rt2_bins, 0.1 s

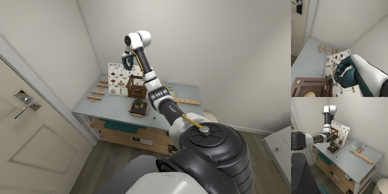R 603 -385 1095, 0 0 -100, 97 26 0, 6, tips 16 35 124, 24 58 125, 7 55 125, -10 43 55, -22 42 50. Base. Head -41 46. Camera 64 -57 1476, 51 -46 -73, -66 -75 1

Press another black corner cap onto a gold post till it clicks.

0 128 128 128 128 128 128 255 128 128 128 128 128 128 128 128 128 128 128 128 128 128 128 116 114 132 128 128
